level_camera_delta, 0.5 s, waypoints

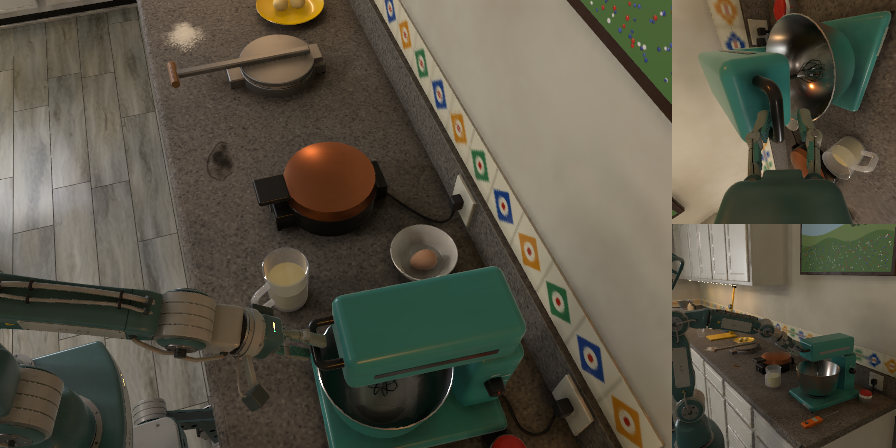R -33 839 377, 78 62 9, -60 79 -13, 30. Base. Camera 1123, 0 81 58, 100 0 0

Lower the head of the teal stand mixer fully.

R435452493501500499540
